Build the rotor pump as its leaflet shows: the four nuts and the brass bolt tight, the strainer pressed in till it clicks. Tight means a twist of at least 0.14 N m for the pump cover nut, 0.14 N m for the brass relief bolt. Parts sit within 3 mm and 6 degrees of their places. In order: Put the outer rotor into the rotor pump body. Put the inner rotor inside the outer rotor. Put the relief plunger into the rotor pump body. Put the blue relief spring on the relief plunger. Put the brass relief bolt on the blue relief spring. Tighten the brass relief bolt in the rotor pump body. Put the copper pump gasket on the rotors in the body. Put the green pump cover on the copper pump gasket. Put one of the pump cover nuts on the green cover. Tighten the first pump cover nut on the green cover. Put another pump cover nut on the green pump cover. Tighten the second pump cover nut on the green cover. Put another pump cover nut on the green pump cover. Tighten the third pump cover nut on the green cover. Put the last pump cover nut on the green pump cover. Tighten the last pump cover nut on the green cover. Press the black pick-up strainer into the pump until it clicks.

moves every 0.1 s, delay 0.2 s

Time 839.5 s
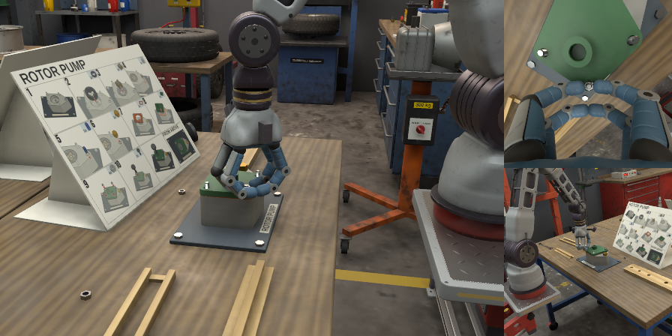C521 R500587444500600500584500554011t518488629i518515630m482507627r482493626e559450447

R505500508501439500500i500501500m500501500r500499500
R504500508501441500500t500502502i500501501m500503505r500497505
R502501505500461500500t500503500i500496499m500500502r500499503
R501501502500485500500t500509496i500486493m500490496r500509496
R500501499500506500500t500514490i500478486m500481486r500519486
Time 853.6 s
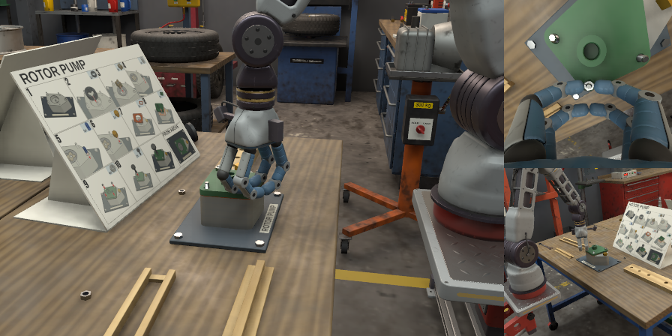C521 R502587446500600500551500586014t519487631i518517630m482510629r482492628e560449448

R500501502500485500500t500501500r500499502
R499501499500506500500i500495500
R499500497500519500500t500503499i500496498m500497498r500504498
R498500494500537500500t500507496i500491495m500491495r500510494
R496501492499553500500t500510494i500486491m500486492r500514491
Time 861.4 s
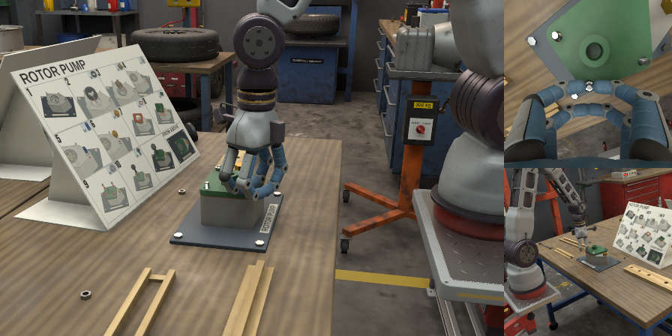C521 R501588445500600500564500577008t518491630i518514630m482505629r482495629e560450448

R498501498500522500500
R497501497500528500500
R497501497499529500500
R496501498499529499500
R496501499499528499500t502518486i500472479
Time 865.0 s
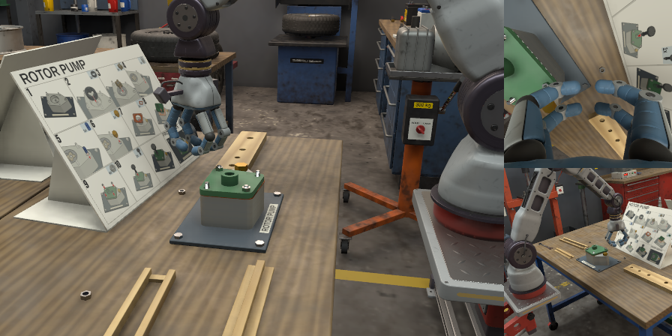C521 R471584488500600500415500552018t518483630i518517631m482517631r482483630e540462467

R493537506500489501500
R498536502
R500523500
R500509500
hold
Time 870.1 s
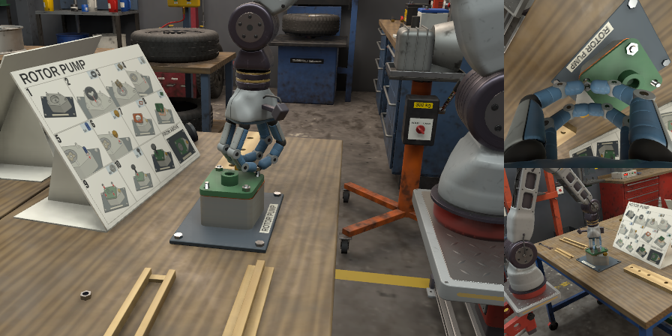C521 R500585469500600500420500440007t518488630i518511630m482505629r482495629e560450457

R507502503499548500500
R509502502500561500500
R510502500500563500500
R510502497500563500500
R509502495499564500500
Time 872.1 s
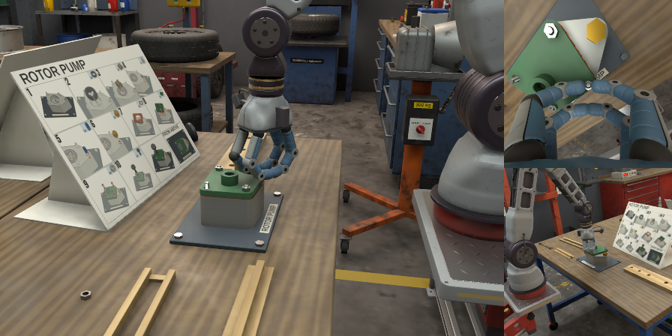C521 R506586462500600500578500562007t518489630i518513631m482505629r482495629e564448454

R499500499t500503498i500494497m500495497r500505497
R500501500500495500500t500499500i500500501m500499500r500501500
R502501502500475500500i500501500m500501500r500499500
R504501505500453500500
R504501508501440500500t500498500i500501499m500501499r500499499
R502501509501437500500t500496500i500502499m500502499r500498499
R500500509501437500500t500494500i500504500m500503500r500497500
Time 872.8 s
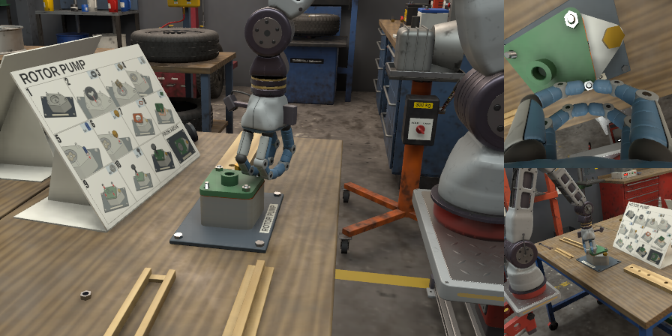C521 R507586464500600500524500597012t518487630i518516632m482507629r482492629e564448455

R499500509501437499500t500497500m500503500r500497500
R497500509501436499500t500500501i500501500m500504501r500496501
R495500508500436500500i500498500m500505501r500496501
R493500507500437500500t500501500i500497499r500496501
R492500505501437500500
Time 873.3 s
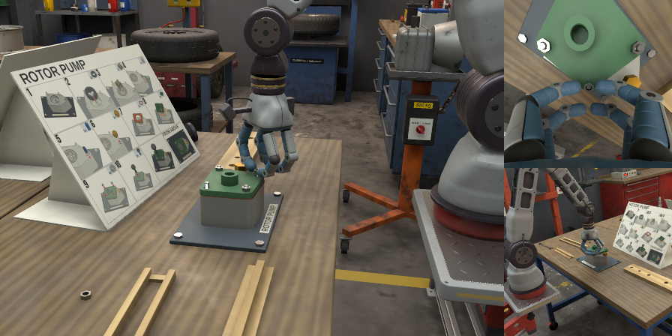C521 R506586469500600500424500565017t518484631i518517631m482513630r482487630e563449456

R491500503501437500500
R491500501501437500500i500499500m500501500
R491501499501437499500
R491501497501441499500t500502500i500498500m500498500r500501501
R494501498500461500500t500505500i500495500m500495500r500504501
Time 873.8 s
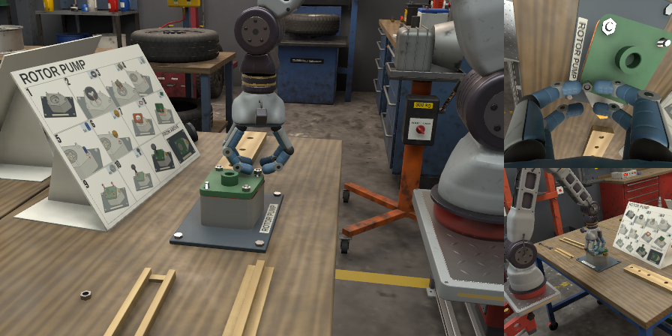C521 R501586470500600500408500461015t518485630i518515631m482515630r482485630e560450457

R498501500500488500500t500501500i500497500m500498500r500502500
R503501502500522500500t500504498i500494497m500495497r500505497
R506501502500548500500t500509493i500486490m500487491r500513490
R509501502499561501500t500516489i500479484m500480485r500520485
R510501500499563501500t500515491m500485489r500516489
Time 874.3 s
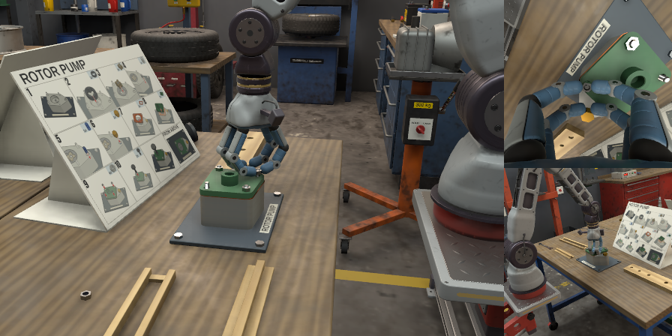C521 R502587470500600500402500480009t518487629i518512630m482506626r482493626e560450457

R509500498499563500500t500516491i500478485m500485490
R508499496500563500500t500514493i500479487m500486492r500515492
R507499494500563500500t501512493i500481488m500487493r500513493
R506500493499563500500t501510495i500483490m500489494r500511494
R504500491499564500500t500508495i500485491m500491495r500509495
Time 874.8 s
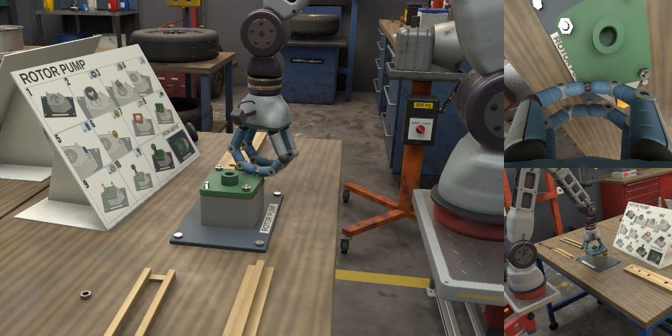C521 R506587469500600500430500571007t518489630i518512630m482506627r482494627e563449457

R503500490499564500500t500507496i500487493m500494496r500506496
R501500490500563500500t500506497i500489494m500495497r500505497
R499500490500563500500t500505498i500490495m500497498r500503498
R496500490500563500500t500504498i500491495m500498499r500502499
R495500492499559500500t500503498i500493496
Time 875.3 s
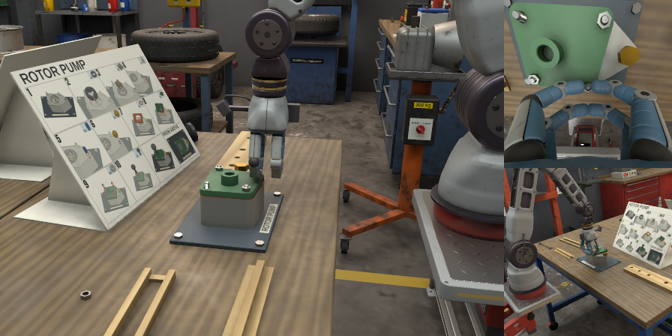C521 R507587464500600500533500594008t519489630i518513631m482506628r482494628e564448455

R496500495499538500500t500501500i500497499m500499500r500501500
R499500498500511500500t500499500i500499500m500501500r500499500
R503500502501478500500i500500499
R505500505501452500500t500499500
R504500507500439500500t500499500i500500499m500501500r500499500
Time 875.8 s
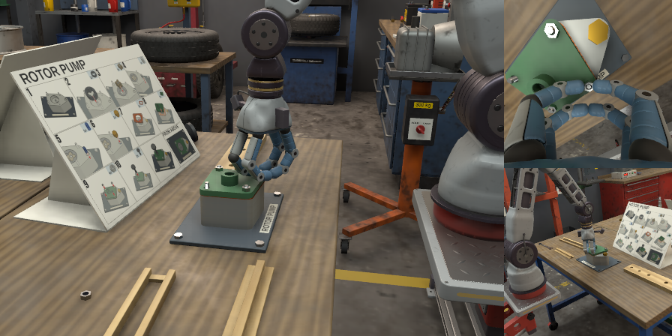C521 R506586463500600500563500577011t519488630i518515631m482507628r482492628e563449454

R503500509500437500500t500497500i500502500m500503500r500497500
R501500510501437500500t500498500
R499501510501437500500
R496501508501437500500m500503501r500497501
R495500508501437500500i500499500m500504502r500497502
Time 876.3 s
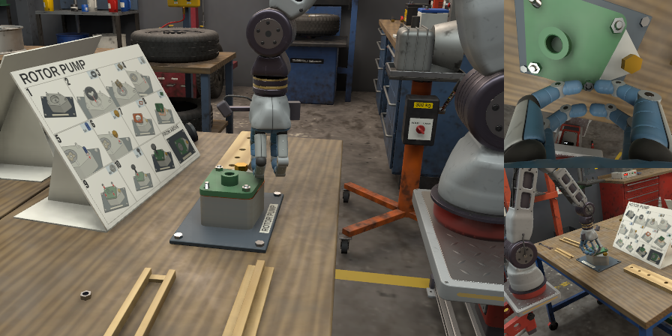C521 R507587467500600500469500595015t519485630i518516631m482510628r482490628e564448456

R493499507501437500500r500497502
R492500505501437499500r500497501
R491500503501437499500i500499500m500502501r500498501
R491500501501437500500
R491500499500437500500
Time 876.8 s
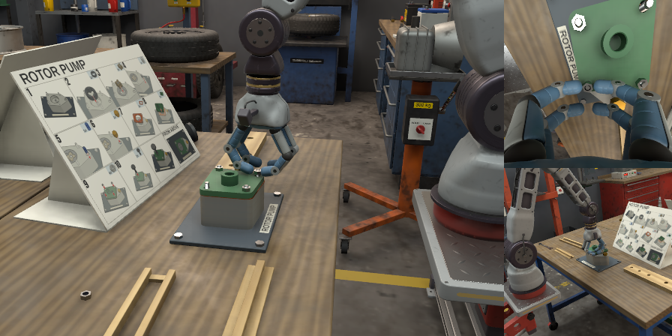C521 R503586470500600500400500504014t519485630i518515631m482514630r482486630e561449457

R491500497500441500500
R494500498500461500500
R498500499501484500500
hold
R500500500500500500500
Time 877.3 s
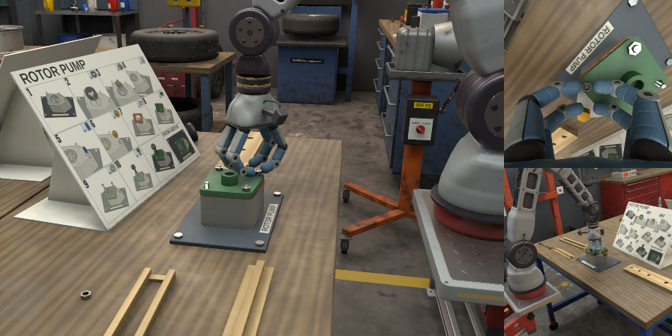C521 R500587469500600500420500441014t519485630i518515631m482515630r482485630e559450457

Rt499500500
hold
Rt500502500i500498500m500499500r500502500
R500501500t500505500i500495500m500495500r500505500
R500502500500504500500t500504498i500494497m500494497r500506497
R503501501500525500500t500509494i500486491m500487492r500513492
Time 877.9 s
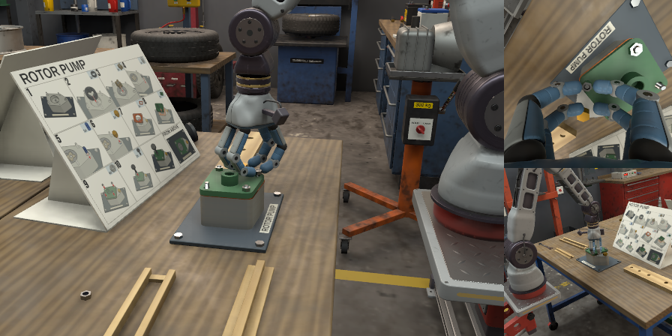C521 R500587469500600500420500440011t518486631i518513631m482513630r482487631e559450457

R507501502500548500500t500514490i500479485m500481486r500519486
R509500501499561500500t500515490i500479485
R510500499499563500500t500516491i500478486m500485491r500515491
R509499497499564500500t501514492i500480487m500486492r500514492
R509499496499564500500t501513493i500481489m500488494r500512493
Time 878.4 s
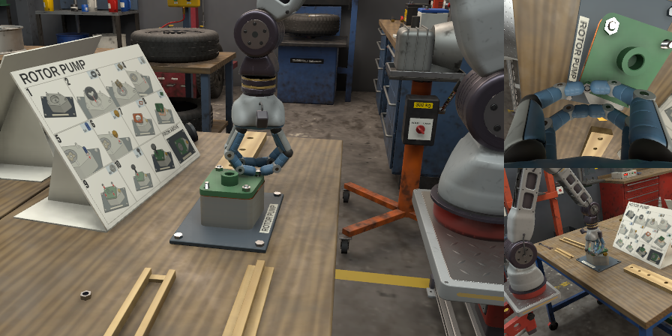C521 R503587470500600500401500513007t518488629i518511629m482506626r482495626e561450457

R507500494500564500500t501510494i500483490m500490494r500510494
R506500492500563500500t500509495i500485492m500492496r500508496
R504500490499563500500t500507496i500488493m500495497r500505497
R502500490499563500500t500506497i500489494m500496498r500504498
R500500490499563500500t500505497i500491495m500498499r500502498
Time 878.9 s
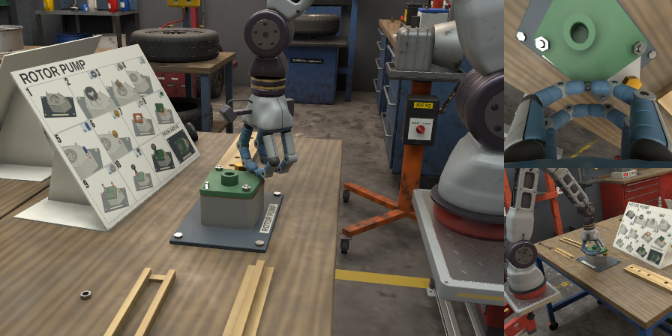C521 R507587467500600500468500595007t519489630i518512630m482506627r482494627e563449456

R498500490500563500500t500504498i500491496m500499500r500502499
R496500490500563500500t500503498i500492496r500501499
R495500491499559500500t500502499i500494497m500499500
R496500494499538500500t500501500i500497499r500501500
R498500498500511500500t500499500i500499500m500500499r500501500
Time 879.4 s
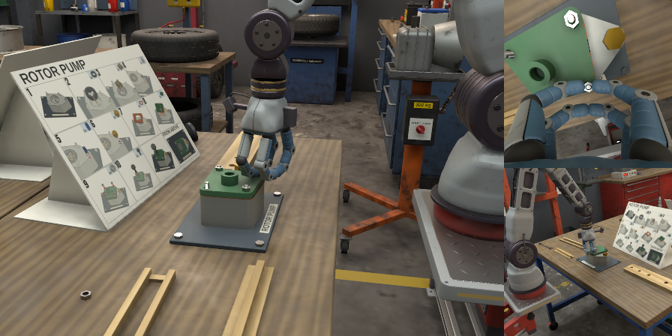C521 R506587463500600500569500572009t519489630i518513631m482507628r482493628e563449454

R502500502501478500500i500500499r500499500
R504500505501453500500t500499500i500500499m500501500
R504500508500440500500t500499500i500500499m500501500r500498500
R502500509500437500500t500497500i500502500m500503500r500497500
R501500509501437500500
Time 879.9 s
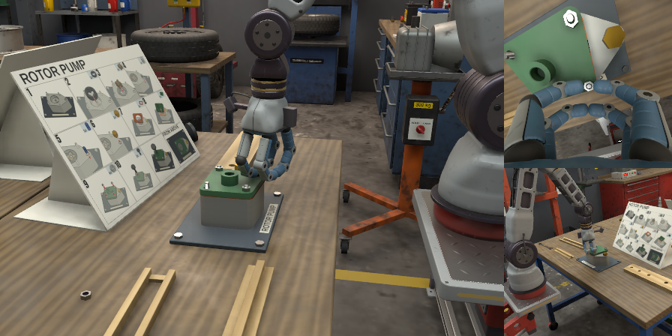C521 R507587464500600500525500597013t519487630i518516631m482508628r482492628e564448455

R499500509501437500500
R497500509501437499500i500499500m500503501r500497501
R495500509501437499500m500503502r500497502
R493500507501437500500m500504503r500497502
R492500505500437500500m500503502r500497502
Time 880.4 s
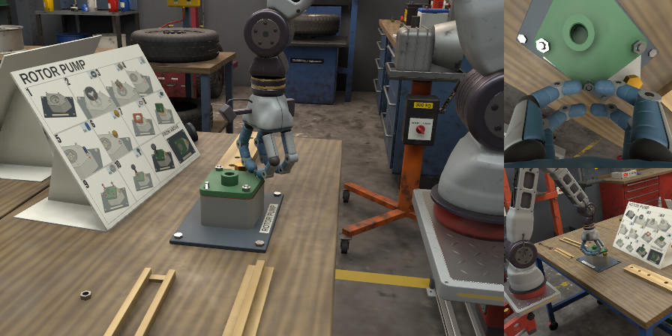C521 R506587468500600500432500573016t519485630i518516631m482512628r482488629e563449457

R491500503500436500500i500499500r500498501
R490500501501436500500
R491500499501437500500
R492500497501441500500t500502501i500498500m500499501r500502500
R495501498500462500500t500505501i500495500m500496501r500505500
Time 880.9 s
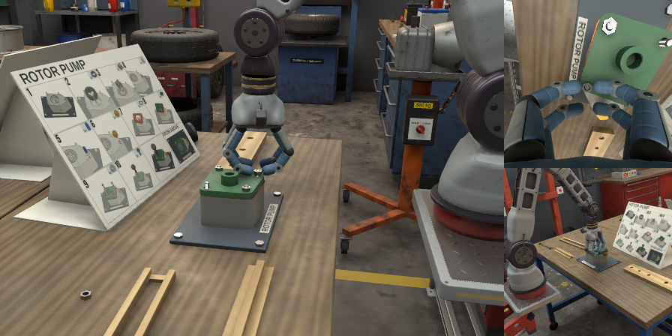C521 R501587470500600500404500471015t519484630i518515631m482514630r482485631e560450457

R498501499500488500500t500501500i500499500m500499500r500501500
R503501501500522500500t500504497i500494496m500494496r500506496
R507501502500547500500t500509493i500486490m500487490r500512491
R509501502499561500500t500515490i500480486m500481486r500519487
R509500501499563500500m500486491r500514491
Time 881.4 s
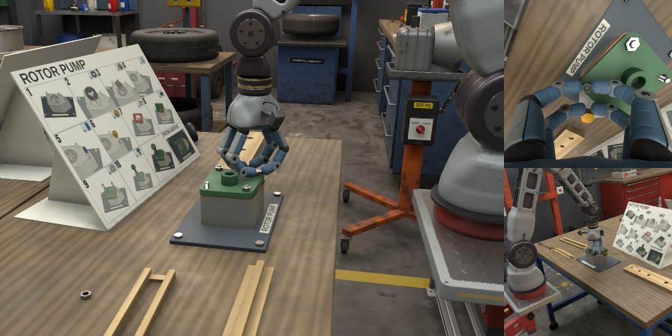C521 R502587470500600500402500480008t519488629i518511629m482506626r482494626e560450457

R509499499500563500500t499513493i500480487m500485491r500515491
R509499497500563500500t499511494i500481489m500486492r500514492
R508499495499563500500t499509495i500483490m500488494r500511494
R508499494499563501500t500507496i500486492m500491496r500508496
R507499493499563500500t500505497i500489494m500494497r500506497
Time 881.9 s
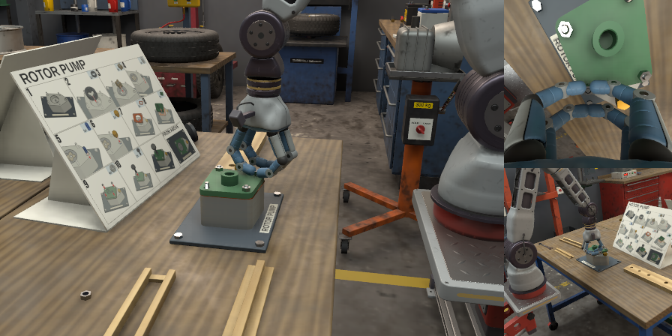C521 R505587468500600500438500579004t518490629i518510630m482506627r482495627e562449456

R506499492499563500500t500504498i500491496m500497499r500503499
R504500490499563500500t500502499i500493497m500499500r500501500
R502500490499563500500t500501499i500495497m500501500r500499500
R499500490499563500500i500496498m500501501r500498501
R498500491499559500500t500500499i500496498m500501500
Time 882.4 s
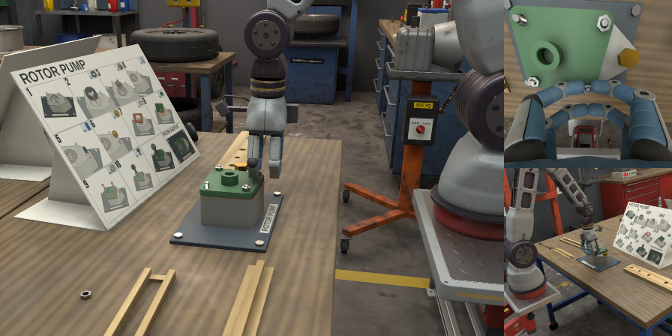C521 R506587464500600500543500590007t518489630i518512631m482507628r482493628e563449455

R499500493500538500500t500501500i500498500m500499500r500501500
R501500496500511500500t500501500i500499500
R503500501500478500500t500501500i500499500m500500499r500500499
R504500505500453500500t500499500i500500499m500501500
R504500508501440500500i500500499m500502500r500499500
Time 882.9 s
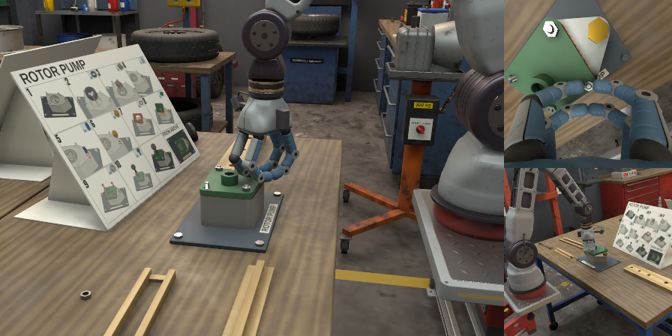C521 R506587462500600500570500571010t518488631i518514632m482507629r482493628e563449454

R503500509501437500500t500496500i500502499m500503500r500497500
R501500509501437500500m500503500
R499501509500437500500t500498500i500501499
R496500509500436500500
R495500509501436500500i500499500m500503501r500497501
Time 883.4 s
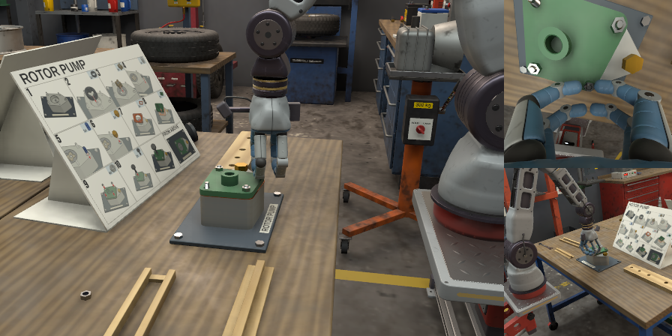C521 R507587467500600500470500595016t518484631i518517631m482511629r482490628e564449456

R493500507501437500500i500498500r500496502
R493500505501441500500m500503502
R495500502500462500500
R498500501500484500500r500499501
Rm500501500r500499501
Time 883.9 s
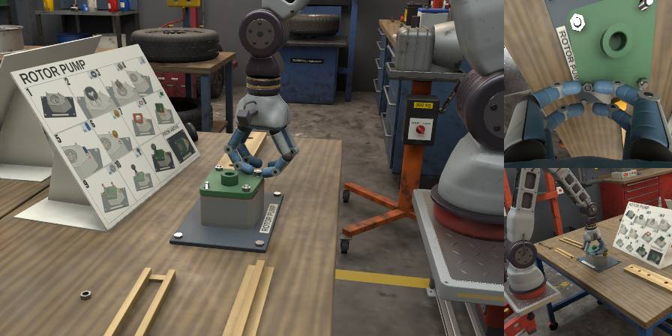C521 R504587470500600500404500528015t518484631i518515631m482514630r482486630e562449457

R500500500
R500500500500497500500
R496500500501476500500
R492500500501453500500
R491500498501440499500
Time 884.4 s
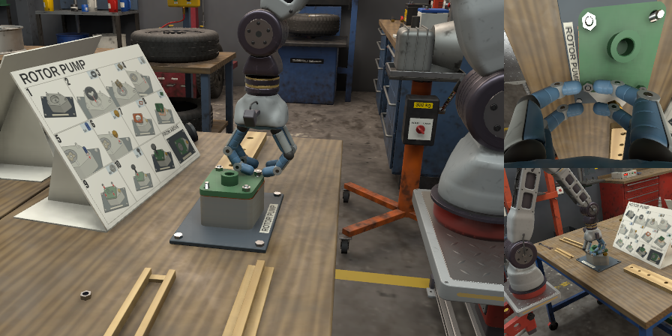C521 R503587470500600500401500513015t518484631i518515631m482515630r482485631e561450457

R492500497501441499500t500502500i500498500m500499500r500502500
R494500498500461500500t500505500i500495500m500495500r500505500
R498501500500488500500t500504498i500495497m500494497r500506497
R503501502500522500500t500510494i500487492m500487492r500513492
R507501502500548500500t500515490i500479485m500481486r500519486
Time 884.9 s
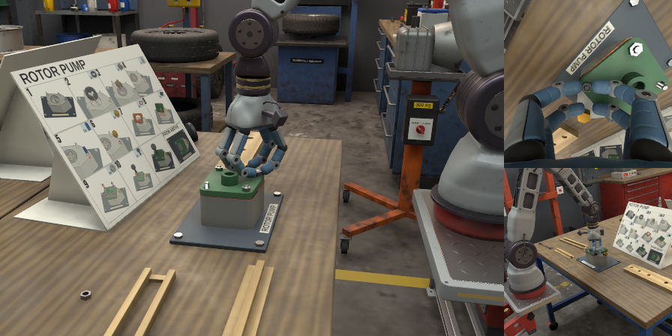C521 R500587469500600500419500442010t518486631i518512630m482511630r482489630e559450457

R509500502499561501500t500515490i500479485
R509500501499564501500t500515491i500478485m500485491r500515490
R509499500499564500500t500512493i500481488m500487493r500514492
R509499498499564500500t500510495i500484491m500489495r500511494
R508499496499563500500t500508496i500486492m500491496r500509495
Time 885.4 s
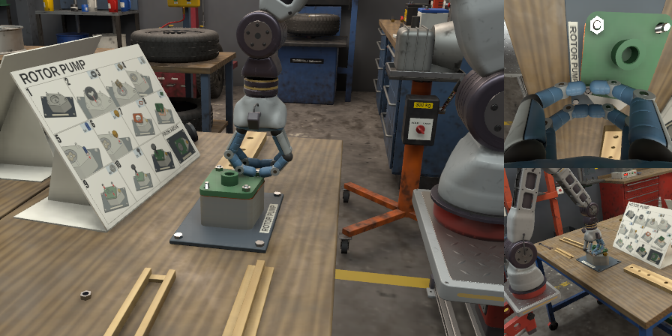C521 R504587469500600500406500535004t518490629i518511629m482506626r482494627e561450457

R508499494499563500500t500506497i500488494m500494497r500506497
R507500493499564500500t500504498i500491495m500497499r500504498
R506500492499564500500t500503498i500493496m500499500r500502499
R503500491499563500500t500502499i500494497m500501501r500500501
R501500490499563500500t500501499i500495497m500501501r500499500
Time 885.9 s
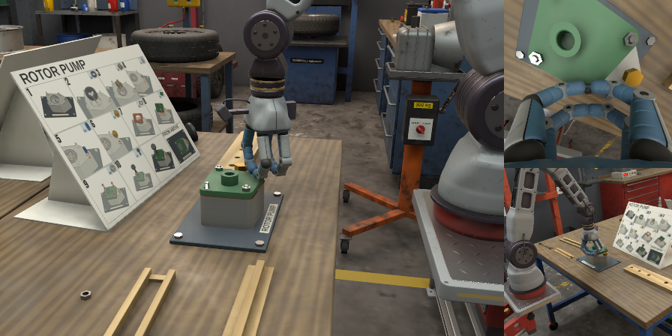C521 R506587466500600500489500599006t518489630i518512630m482506627r482494628e563449456

R499500490499564500500r500499500
R498500491499560500500t500501499i500496498
R499500493499539500500t500501500i500498499
R501500496500512500500t500501500i500499500
R504500501501478500500t500499500i500499500m500501500
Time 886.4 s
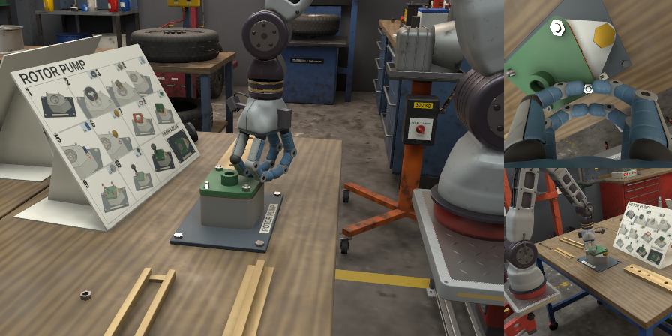C521 R505587463500600500577500564009t518488630i518514631m482507629r482492629e563449454

R505500505501453500500i500500499r500499500
R504500508500440500500t500498500i500500499m500502500
R502500509500437500500t500497500i500502499m500504500r500497500
R500500509501437500500
R499500509501437500500i500501500m500502500
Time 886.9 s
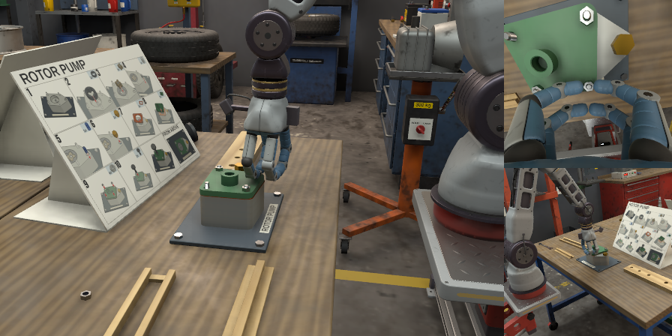C521 R507587465500600500503500600015t518485631i518516631m482510629r482491629e564449455

R497500509501437500500m500502501r500497501
R495500508501437500500i500499500m500502501r500496501
R493500506501436499500t500501500m500503501r500496501
R492500505501436499500m500502501r500497501
R491500503501437500500
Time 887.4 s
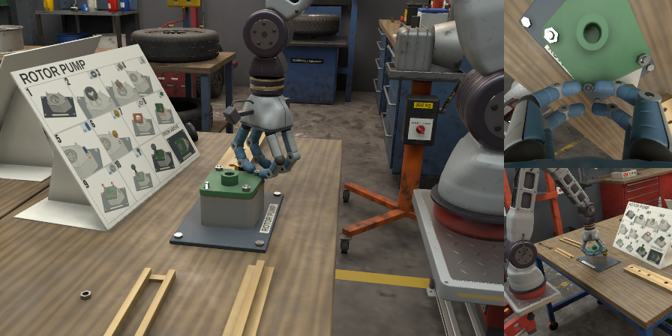C521 R505587469500600500417500556015t518484631i518516630m482513629r482486629e562449457

R491500501500437500500m500501501
R491500499500437500500
R492500498501441500500t500502500i500498500m500499500r500501500
R494500498501462500500t501500500i500495500m500495500r500504501
R498501499500488500500
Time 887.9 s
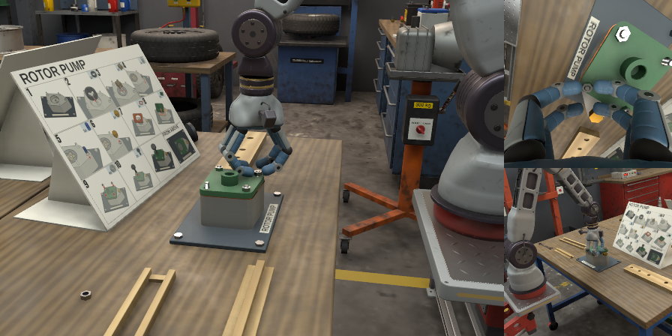C521 R500587469500600500416500446013t518486631i518514630m482514630r482486630e559450457

R503501501500522500500t500502499i500499499m500499499r500501499
R507501503500548500500t500509496i500491494m500491494r500509494
R509501502499561500500t500514491i500482487m500483487r500517487
R510500501499563500500t500516490i500478484m500481486r500519486
R510500499499563500500t500513491i500479485m500487491r500513491
